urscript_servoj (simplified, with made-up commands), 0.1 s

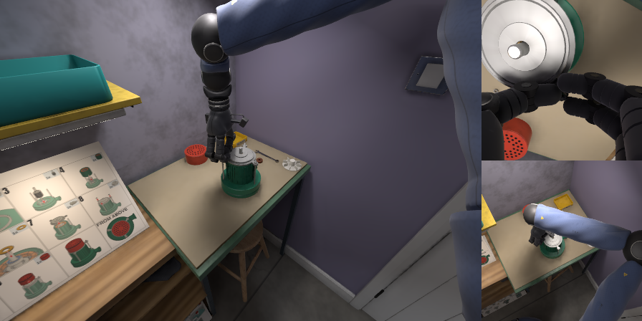R joints 130 21 -117 113 -67 30 29, 670 -36 162, 0 -3 -100, -86 51 -2, 0, tips 0 -12 158, 15 5 157, -15 13 161. Torso joints 525. Base. Head -8 36. Camera 142 -16 536, 80 -12 -59, -15 -99 0
servoj([2.2734, 0.3727, -2.0418, 1.9686, -1.1743, 0.5170, 0.4979])
rq_move(255)
set_thumb([0.000, -0.012, 0.158])
set_index([0.015, 0.005, 0.157])
set_middle([-0.015, 0.013, 0.161])
set_torso([0.525])
set_base([0.000, 0.000, 0.0000])
set_head([-0.1467, 0.6324])

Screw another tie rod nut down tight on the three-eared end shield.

servoj([2.2482, 0.3780, -2.0077, 1.9680, -1.2084, 0.5072, 0.9072])
set_thumb([0.000, -0.006, 0.155])
set_middle([-0.015, 0.004, 0.156])
set_head([-0.1451, 0.6319])
